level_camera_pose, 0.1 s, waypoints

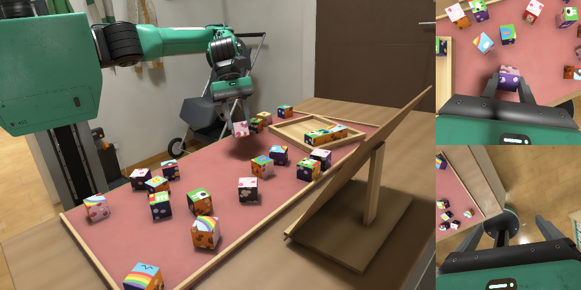R -500 54 374, 0 100 0, -89 0 -46, 110. L 27 283 765, 10 89 -45, -98 1 -21, 39. Base. Camera 385, -4 41 91, 99 11 0
R375514343500600500411500454110 L507571441510589455402501479039 B500500500

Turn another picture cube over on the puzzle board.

L507570441515573433402501478035
